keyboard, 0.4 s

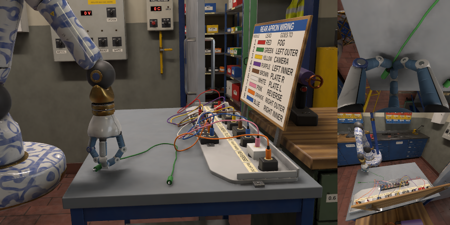R -179 334 820, -1 100 1, 88 1 -47, 3, tips 0 -13 132, 5 3 132, -9 5 132. Base. Camera 1203, -1 22 97, 100 3 0

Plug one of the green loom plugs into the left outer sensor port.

> r9 x3
